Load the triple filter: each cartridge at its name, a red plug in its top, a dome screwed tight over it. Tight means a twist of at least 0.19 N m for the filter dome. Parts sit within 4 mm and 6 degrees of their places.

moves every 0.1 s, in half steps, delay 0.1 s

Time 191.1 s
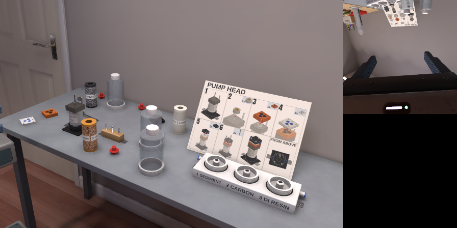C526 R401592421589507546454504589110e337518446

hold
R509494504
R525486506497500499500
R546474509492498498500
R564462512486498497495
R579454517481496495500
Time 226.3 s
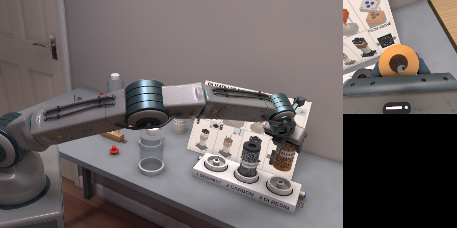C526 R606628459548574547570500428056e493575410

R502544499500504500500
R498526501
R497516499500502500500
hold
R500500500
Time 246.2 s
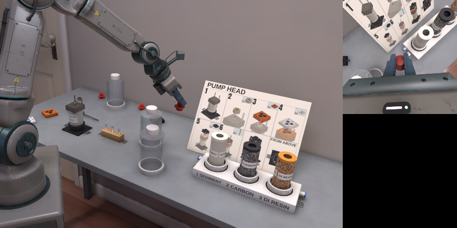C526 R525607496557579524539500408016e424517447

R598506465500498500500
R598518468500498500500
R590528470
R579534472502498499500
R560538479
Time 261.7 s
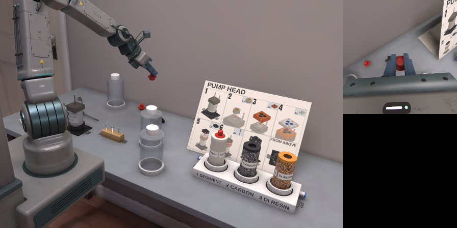C526 R495605562560572535550500414016e404519490

R584502427500512500500
R584504427500514500500
R583506428500514500500
R583506428500512500500
R583504425500512500500
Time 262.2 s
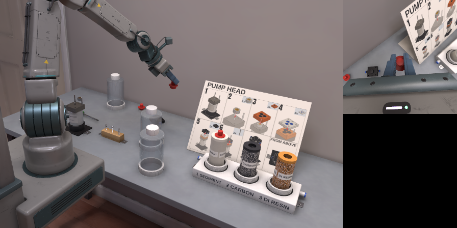C526 R518606542564572528539500408016e418517487

R583504425500514500500
R581506426500514500500
R583506425500512500500
R582508424500512500500
R582508424500512500500
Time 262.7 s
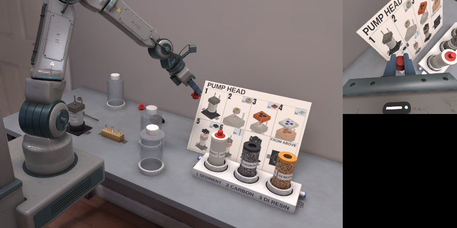C526 R540607521567572520528500404016e434518482

R582508424500512500500
R581508422500512500500
R581508422500512500500
R581508422500510500500
R581510422500510500500
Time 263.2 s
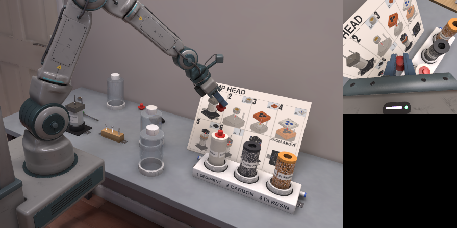C526 R562610500568572512518500402016e451522476

R581510422502510499500
R579512426500510500500
R574510429500510500500
R545506456
R516502483
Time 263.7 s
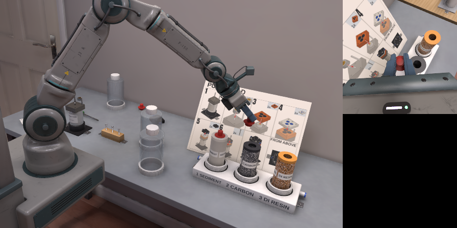C526 R582613480569572506509500400016e466528468

hold
hold
hold
hold
R532504468500504500500
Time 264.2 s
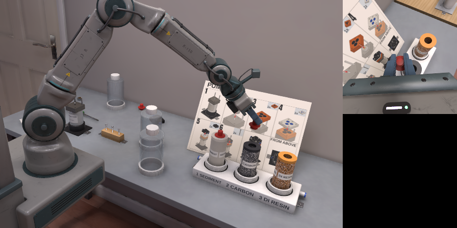C526 R583613479569572506509500400016e466528468

R564512437500508500500
R578520424500508500500
R571518433500506500500
R559516443499506498500
R548518452
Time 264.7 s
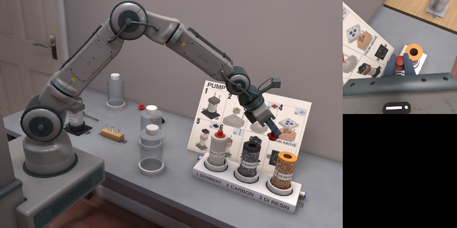C526 R599616463569572502503500400016e480538461

R532518468502502499500
R519514481502502499500
R507508493
hold
hold
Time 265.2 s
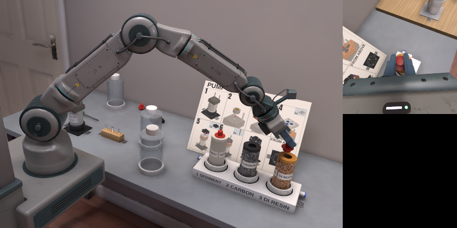C526 R605620457570572501501500400016e484542458

hold
R500500500
R502506496
R509516492
R511520491
R507518496
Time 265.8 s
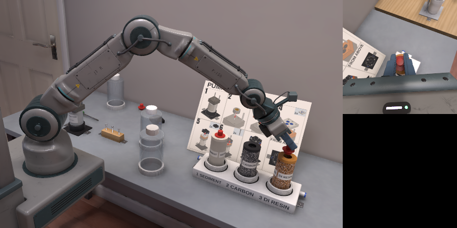C526 R607623455569572501501500400016e486544457

R500512500
R498514501
R500518500
R500522500
R500532500
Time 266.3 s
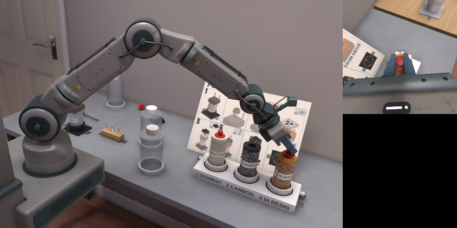C526 R607625455570571501501500400016e487545457

R500538500
R499540498
hold
R502524499
R501510497
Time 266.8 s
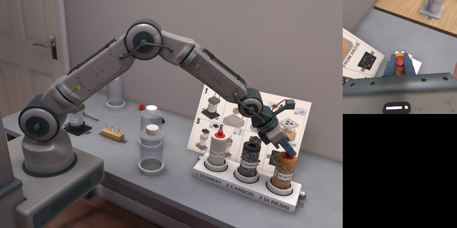C526 R607627456571570501501500400016e488546456

R501504497
hold
R499502498
hold
hold
R500502500498500501524
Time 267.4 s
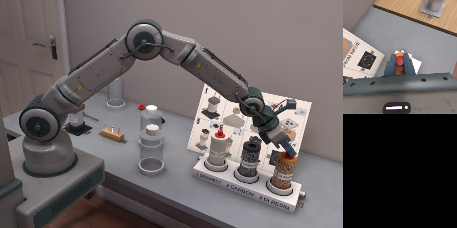C526 R607627455570572501501500400016e488546456

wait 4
R500500500
hold
hold
R487486506
R472472515
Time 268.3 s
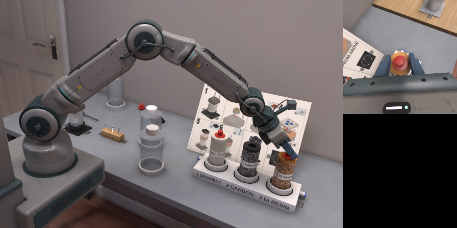C526 R607627455569572501501500400040e487545457

R451466535500498500500
R438474555500494500503
R429482567500490500500
R425488572501486502503
R423492578501484502500
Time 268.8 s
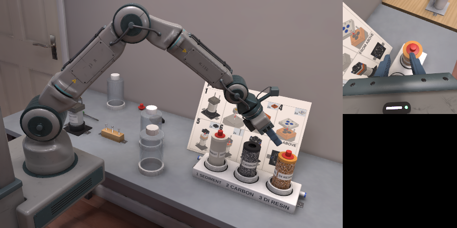C526 R592621469570572505507500400044e474533462

R424498579498484501500
R425500581498482501500
R427502580501482502500
R426502578501482502500
R425504581500480500500
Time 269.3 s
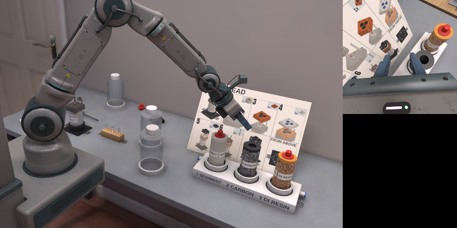C526 R572620490567572516523500403044e462525466

R427506583500478500500
R427506580501478502500
R427506580499478503500
R427506583498478501500
R427506583500478500500
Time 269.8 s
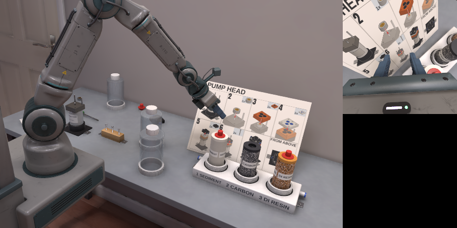C526 R552622513563573528542500409044e454521470

R427506580501478502500
R426506578501478502500
R425504581500476500500
R427502583500476500500
R425500581498476501500
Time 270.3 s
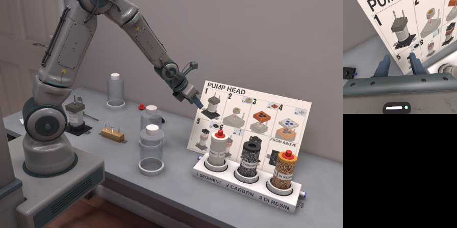C526 R532623535555573541560500420044e449520474

R425500581498476501500
R427502580501478502500
R429512579501478502500
R430522581500478500500
R430530581500478500500
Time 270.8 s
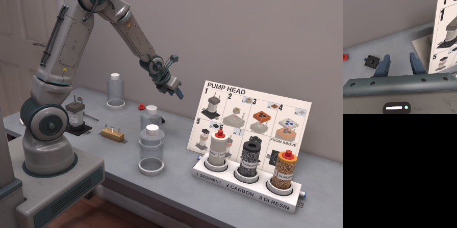C526 R513625558544573551576500434044e445521481

R433534579498478501500
R435538578498478501500
R435540578500480500500
R434540576501480502500
R435540578501482502500
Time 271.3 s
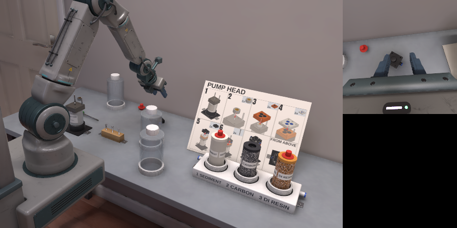C526 R495635580534574558587500450044e447527495

R438542575500482500500
R437544577500482500500
R441542572500484500500
R448540568500488500500
R456534558500490500500
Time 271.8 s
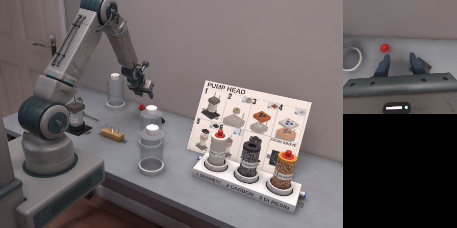C526 R479646600524574563594500465044e445537511

R466530547500492500500
R479524531500494500500
R489518521
R495508510
hold
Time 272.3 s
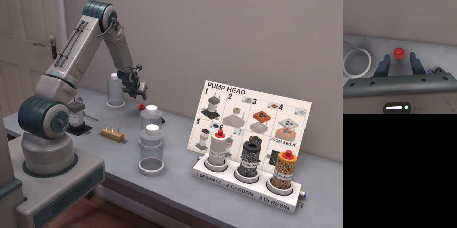C526 R472653610520575564595500470044e444543518

R500500500
hold
R501502502
R504516514
R509532525
R507542531
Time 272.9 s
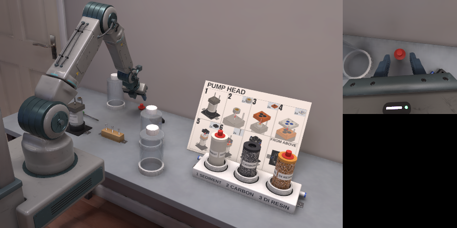C526 R472656613520574564595500470044e445547521

R507542531
R506534525
R506526517
R504516510
R501510506
